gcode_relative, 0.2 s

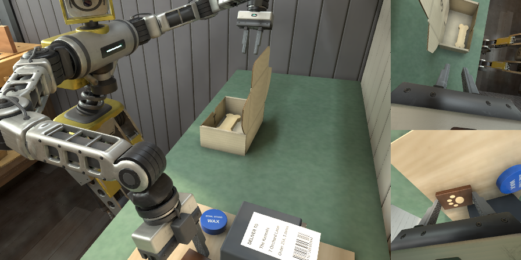R 597 -469 29, 36 -5 -93, 14 99 0, 74. L 502 218 211, 0 -42 -91, -100 0 0, 29. Base. Camera 751 -729 492, -38 77 -52, 91 42 -4

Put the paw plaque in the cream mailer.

T1 G91 G1 X0.3 Y0.2 Z10.2 A0.0 B0.0 C0.0 S63.7
